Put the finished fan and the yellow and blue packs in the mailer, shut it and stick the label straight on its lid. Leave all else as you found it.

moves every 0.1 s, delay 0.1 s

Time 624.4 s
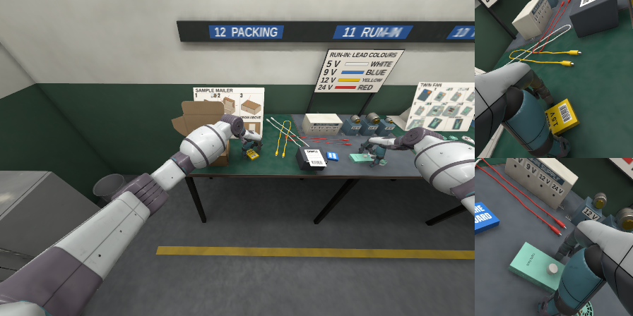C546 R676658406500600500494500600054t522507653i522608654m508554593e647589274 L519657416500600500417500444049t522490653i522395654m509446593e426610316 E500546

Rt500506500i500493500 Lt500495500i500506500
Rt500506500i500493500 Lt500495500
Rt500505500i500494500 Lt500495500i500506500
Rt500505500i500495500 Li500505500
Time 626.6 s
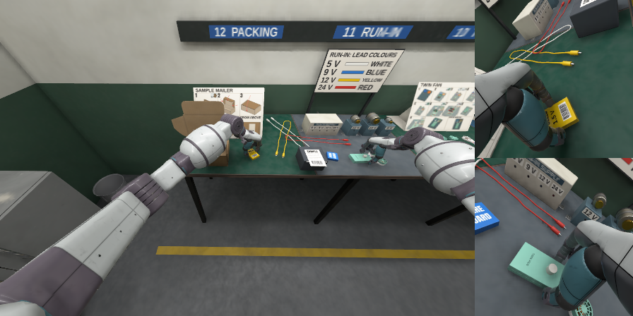C546 R676658407500600500494500600029t521526653i521596654m509554586e647589274 L519657417500600501417500444025t522471653i521406654m509446589e426609316 E500546

Lm500500496
Rm500500496 Lm500500496
R500495500 L500497500
R500485500 L500487500m500500496
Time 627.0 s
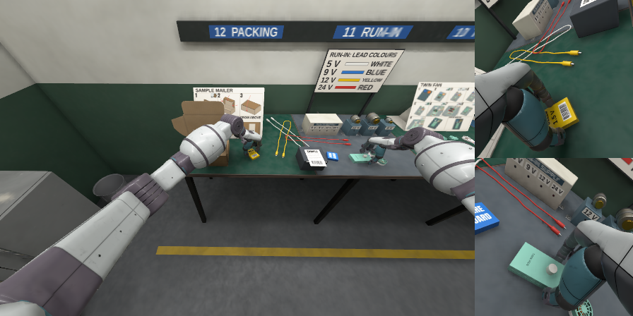C546 R676658406500600500494500600029t521525653i521596655m509554581e647588273 L519657416500600500417500444025t522472653i522407654m509446583e426609316 E500546

R497471500m500502498 L498472498
R490459497 L494459495500499500500
R479459492e517483481 L484458488500496500500t500485497m500498498
R464469487e518485475 L473464480499493500500e464496493
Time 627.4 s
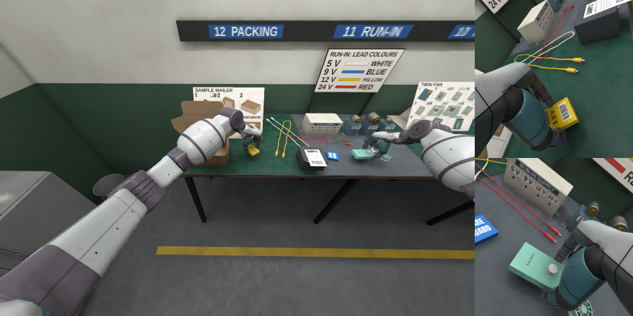C546 R673645405500600500495500600030t521525653i521596655m509556578e653583268 L517644415500600501418500443025t522472653i522407654m509446580e420606317 E500546

R453479484e516489474 L463472476499492500500e457499486
R449483484500500501500 L457476477499491500500e456500483
R448485486 L453482480499491500500
R447488488499501501500 L451486486499491500500
